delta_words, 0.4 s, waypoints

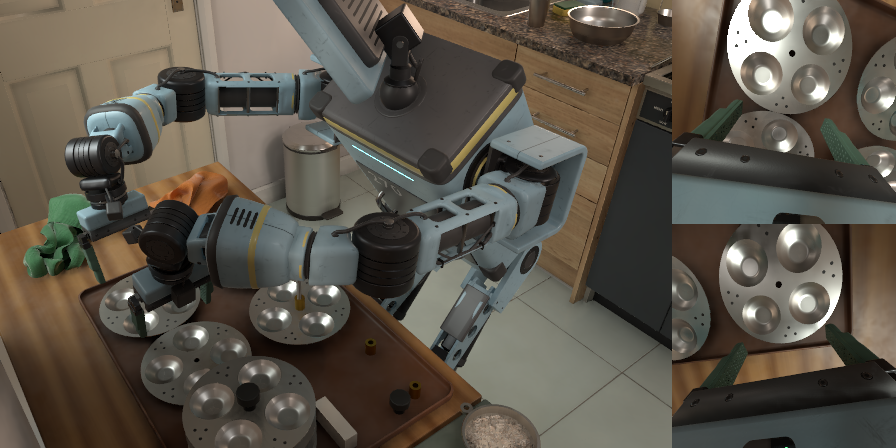R -378 741 899, 17 97 -19, -77 1 -64, 110. L -272 743 770, -16 96 21, 76 -2 64, 110. Base. Camera 796, 0 59 81, 100 0 0

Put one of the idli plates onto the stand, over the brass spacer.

R right 1 L left 4 down 4 tipaway 0 B500500500
